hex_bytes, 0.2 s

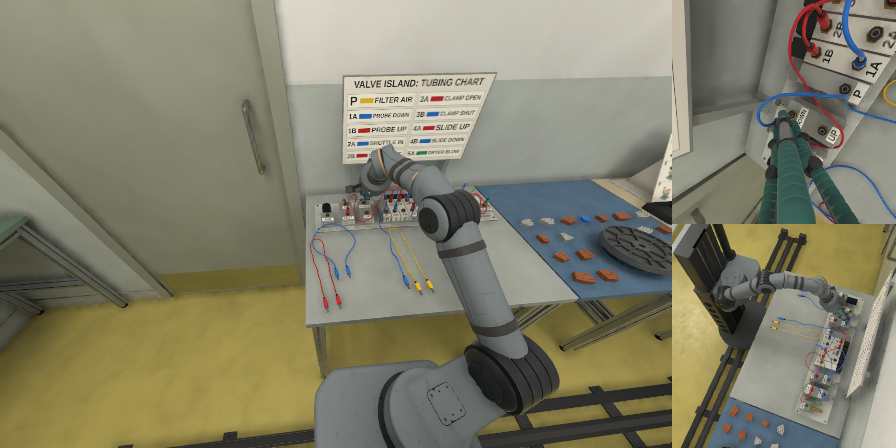R 118 536 724, -5 81 59, 90 29 -32, 14. Base. Head -5 44. Camera 635, 0 69 72, 100 0 0

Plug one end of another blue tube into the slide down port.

7DE817826800800800FF1800800800800800
